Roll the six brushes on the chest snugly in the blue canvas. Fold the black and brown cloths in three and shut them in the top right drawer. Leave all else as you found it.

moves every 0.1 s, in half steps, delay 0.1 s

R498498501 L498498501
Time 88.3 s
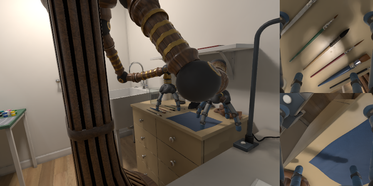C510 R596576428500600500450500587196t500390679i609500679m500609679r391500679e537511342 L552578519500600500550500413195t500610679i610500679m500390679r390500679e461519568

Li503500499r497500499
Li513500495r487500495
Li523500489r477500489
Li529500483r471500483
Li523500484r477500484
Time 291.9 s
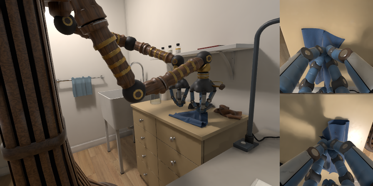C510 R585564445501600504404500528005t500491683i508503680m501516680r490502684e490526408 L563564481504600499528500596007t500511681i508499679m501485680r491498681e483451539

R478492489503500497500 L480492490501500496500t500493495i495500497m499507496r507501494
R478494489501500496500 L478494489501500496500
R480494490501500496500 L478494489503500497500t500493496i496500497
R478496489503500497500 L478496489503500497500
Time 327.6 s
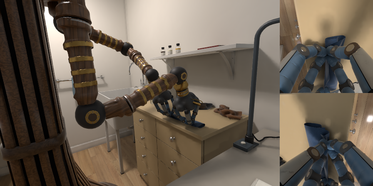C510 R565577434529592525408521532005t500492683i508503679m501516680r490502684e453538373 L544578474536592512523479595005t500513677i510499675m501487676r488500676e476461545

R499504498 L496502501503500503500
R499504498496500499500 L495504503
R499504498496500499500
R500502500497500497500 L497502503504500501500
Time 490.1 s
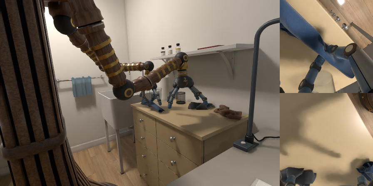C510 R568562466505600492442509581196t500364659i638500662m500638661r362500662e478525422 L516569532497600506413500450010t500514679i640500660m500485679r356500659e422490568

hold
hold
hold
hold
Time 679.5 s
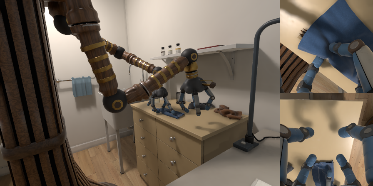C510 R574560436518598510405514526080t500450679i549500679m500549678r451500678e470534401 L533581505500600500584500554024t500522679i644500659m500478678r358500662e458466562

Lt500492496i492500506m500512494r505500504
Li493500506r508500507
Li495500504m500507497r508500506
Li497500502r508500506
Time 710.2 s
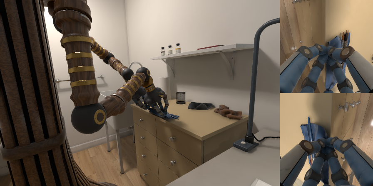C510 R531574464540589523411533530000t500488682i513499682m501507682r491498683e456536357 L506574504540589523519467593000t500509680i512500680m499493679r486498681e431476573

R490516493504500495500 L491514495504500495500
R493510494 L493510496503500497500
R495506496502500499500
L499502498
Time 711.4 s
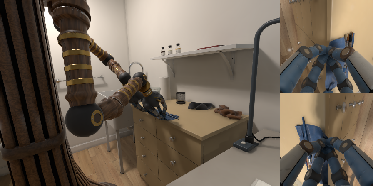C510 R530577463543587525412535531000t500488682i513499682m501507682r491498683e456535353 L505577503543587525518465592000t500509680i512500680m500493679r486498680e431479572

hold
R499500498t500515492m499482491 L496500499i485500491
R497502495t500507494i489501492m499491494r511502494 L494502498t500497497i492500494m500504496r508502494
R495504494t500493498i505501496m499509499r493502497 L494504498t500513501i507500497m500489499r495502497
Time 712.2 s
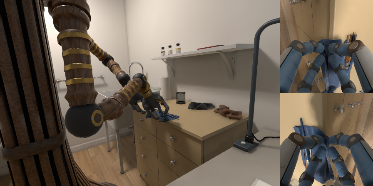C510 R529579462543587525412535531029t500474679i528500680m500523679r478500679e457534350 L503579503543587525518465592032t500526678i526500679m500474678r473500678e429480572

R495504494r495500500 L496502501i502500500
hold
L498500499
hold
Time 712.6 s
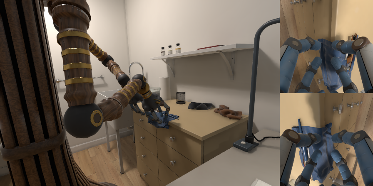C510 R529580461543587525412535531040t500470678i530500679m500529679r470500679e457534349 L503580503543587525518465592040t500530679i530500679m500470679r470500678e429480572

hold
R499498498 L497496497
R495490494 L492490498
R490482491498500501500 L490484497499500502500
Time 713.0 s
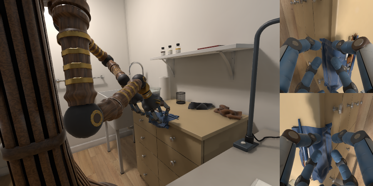C510 R528579461543587525412535531040t500470678i530500679m500530679r470500679e457534349 L502579503543587525518465592040t500530679i530500679m500470679r470500678e429480572

R489472486 L486476498
R492466485499500504500 L484468497497500503500
R498462485496500505500 L487464502496500505500
R508460486496500507500 L493462510496500507500
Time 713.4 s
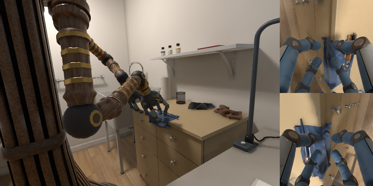C510 R527572458541588523411533530040t500470678i530500679m500530679r470500679e457534349 L499573503541588523519467592040t500530679i530500679m500470679r470500678e428476575

R524460488495500509500 L502462521495500511500
R540460491493500510500 L510462530494500513500
R550464494493500510500 L519464535494500513500
R554470493493502510500 L524468538492500512500
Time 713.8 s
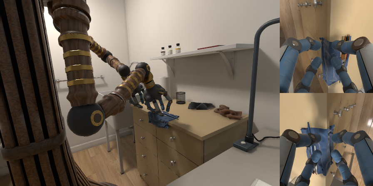C510 R535564456534592520408528528040t500470678i530500679m500530679r470500679e457537361 L501565509533592519522473594040t500530679i530500679m500470679r470500678e427466579

R556480495493502510500 L526476541492500512500
R553490497493500510500 L526484539492500512500
R551496496493500510500 L529492536492500514500
R551498496493500510500 L532496534492500514500
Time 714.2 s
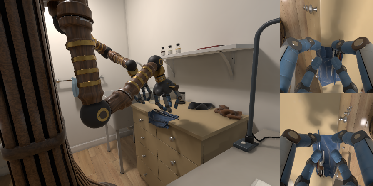C510 R546562455526595515406521527040t500470678i530500679m500530679r470500679e458538380 L507562518524596514524481595040t500530679i530500679m500470679r470500678e427458583

R552498501495500511500 L532496532492500514500
R552496501495502509500 L532496534492500514500
R548496501494502507500 L531496528492500512500
R541498502494500507500 L527498522495500511500
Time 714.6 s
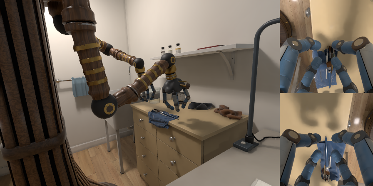C510 R557561456518598511405514527040t500470678i530500679m500530679r470500679e463535399 L514562525513599507526489596040t500530679i530500679m500470679r470500678e431453583

R531498501494500505500e519484562 L522498517496500507500
R523498500 L515496513496500505500
R510498501498500499500 L507496504
R502498499500500500500
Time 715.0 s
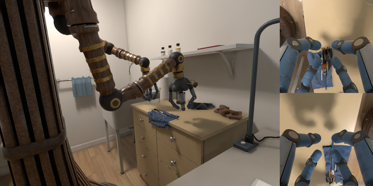C510 R563562456515599508404512526040t500470678i530500679m500530679r470500679e466533408 L517561528509600505526493596040t500530679i530500679m500470679r470500678e433452582

hold
R499498496 L499498498
Ri501500500m500501500r499500500
Rt500489504i517500505m500512504r483500505
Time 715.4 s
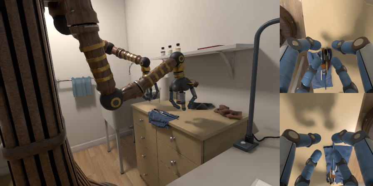C510 R563561456515598509404512526040t500470678i530500679m500530679r470500679e466533408 L517561528509599505526493596040t500530679i530500679m500470679r470500678e433452582

Rt500463508i557500507m500537507r443500507
Rt500442505i583500497m500563504r418500497
Rt500439497i594500475m500566496r407500475
Rt500457493m500546493
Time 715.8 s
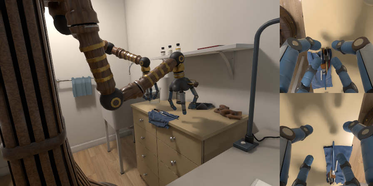C510 R563561456515598509404512526155t500413685i610500680m500587685r391500680e466533408 L517561528509599505526493596040t500530679i530500679m500470679r470500678e433452582

Rt500476494r467500481
Rt500490497i512500490m500508497r486500490
Ri506500495r494500496
Rr497500497
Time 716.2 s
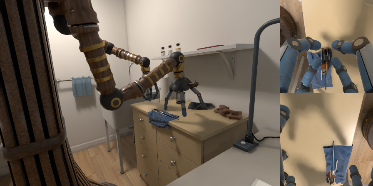C510 R563561456515598509404512526196t500389679i643500660m500609679r356500659e466533408 L517561528509599505526493596040t500530679i530500679m500470679r470500678e433452582

Rt500510500m500497500r499500499
R498500499500502500500t500514500m500491500
R498500499500504500500t500512500m500488500
R498498499t500508500m500489500
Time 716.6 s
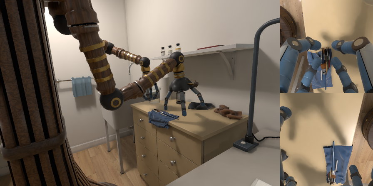C510 R563561456515599508405512528179t500402679i646500657m500601679r357500660e466533408 L517561528509599505526493596040t500530679i530500679m500470679r470500678e433452582

R498498501500504500500t500505500m500489500
R498498501501506502500t500504500m500489500
R498500501501506502500t500505500m500489500
R498500501500506500500t500507500m500489500
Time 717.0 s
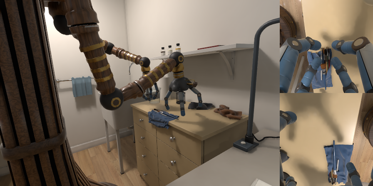C510 R562561457514599508406511531159t500408679i646500657m500587679r357500660e466532409 L517561528509599505526493596040t500530679i530500679m500470679r470500678e433452582

R497500503500506500500t500508500m500489500
R497498503501508502500t500508500m500489500
R497498503501508502500t500507500m500489500
R496500505501508502500t500507500m500488500
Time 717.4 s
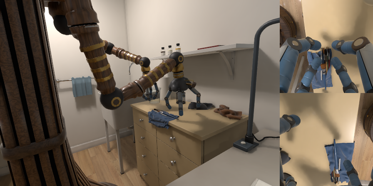C510 R562561458514599508407510537136t500418679i646500657m500574679r357500660e466532410 L517561528509599505526493596040t500530679i530500679m500470679r470500678e433452582

R496500507501510502500t500508500m500488500
R496498507501510502500t500508500m500488500
R494498507502510501500t500508500m500488500
R494500507502510501500t500510500m500488500
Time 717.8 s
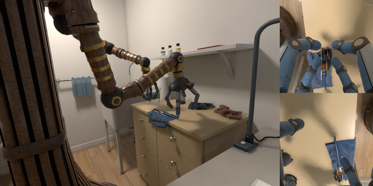C510 R561561460513599508410508543115t500427679i646500657m500561679r357500660e465532412 L517561528509599505526493596040t500530679i530500679m500470679r470500678e433452582

R496500507501510502500t500511500m500487500
R496498507501510502500t500512500m500487500
R496500507499510502500t500512500m500487500
R495500509499510502500t500513500m500487500
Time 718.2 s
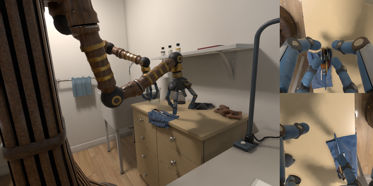C510 R560562462512599507414507550086t500441679i646500657m500546679r357500660e465531414 L517561528509599505526493596040t500530679i530500679m500470679r470500678e433452582

R495500509501512502500t500513499m500494499
R493500508501512502500t500513499m500493499
R493500508501510502500t500513500
R495498509501510502500t500511500e496492520
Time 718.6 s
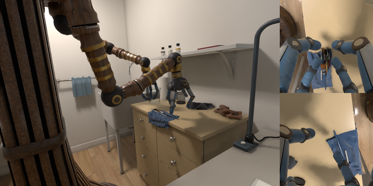C510 R559562465511599507418505557059t500457679i646500657m500536679r357500660e465530416 L517561528509599505526493596040t500530679i530500679m500470679r470500678e433452582

R495498509502510501500t500501499i499500501m500495498r498500498
R493500510502510501500t500500499i499500500m500500501r497500497
R493500508501510502500t500502500m500499500
R495500509501510502500t500507499i499500501m500496498r498500498
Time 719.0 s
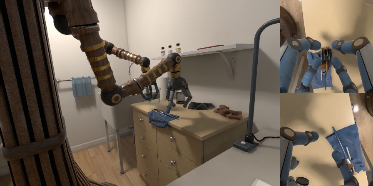C510 R558562468510599507423503564051t500463678i643500661m500533679r358500661e464529418 L517561528509599505526493596040t500530679i530500679m500470679r470500678e433452582

R495500509501510502500t500509498i497500502m500490496r503500502
R493500508501510502500t500500501i505500496m500502501r496500496
R493500510501510502500r495500496
R495500511499510502500r494500495
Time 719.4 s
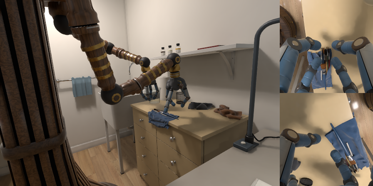C510 R557562470508599507429501570044t500467678i644500659m500531678r360500663e464529420 L517561528509599505526493596040t500530679i530500679m500470679r470500678e433452582

R495500511499510502500r495500496
R493502510501510502500r497500497
R493504510501510502500
R493508510499508502500r498500498
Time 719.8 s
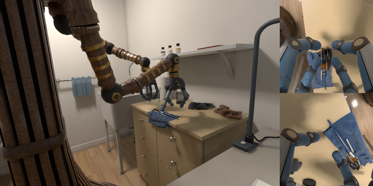C510 R556563473507600506434500575048t500466679i646500658m500534679r356500660e463528422 L517561528509599505526493596040t500530679i530500679m500470679r470500678e433452582

R493510510499508502500r496500496
R492514512499508502500r496500496
R492518512498506501500
R493520510498506501500r496500496
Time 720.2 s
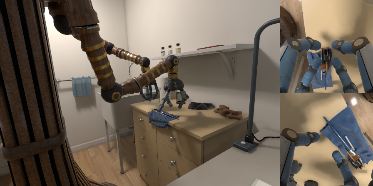C510 R554566476506600505439500579048t500466679i646500658m500534679r357500660e463527424 L517561528509599505526493596040t500530679i530500679m500470679r470500678e433452582

R495518511499506502500
R495516509500506500500e496494513
R493516508500506500500
R493514508499504502500
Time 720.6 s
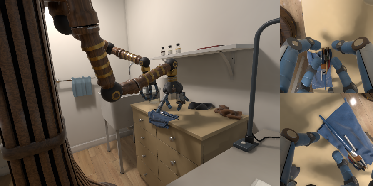C510 R553570479505600504442500582048t500466679i646500658m500534679r357500660e462527425 L517561528509599505526493596040t500530679i530500679m500470679r470500678e433452582

R496512507499504502500
R496510505500504500500
R495510503
R496508501500502500500
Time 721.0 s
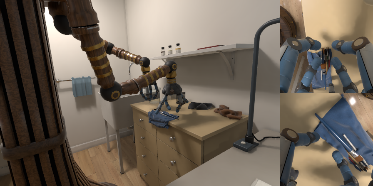C510 R552574481505600503445500583048t500466679i646500658m500534679r357500660e462526426 L517561528509599505526493596040t500530679i530500679m500470679r470500678e433452582

R498506501
hold
hold
R501502496t500502500m500499500r497500497
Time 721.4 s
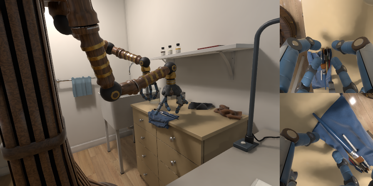C510 R552575481505600503445500584048t500466679i646500658m500534679r357500660e462526426 L517561528509599505526493596040t500530679i530500679m500470679r470500678e433452582

R502506494499500502500t500506500m500495500
R502508492
R505510491499498502500t500502500m500498500
R505514491t500504498i498500501m500495498r497500498
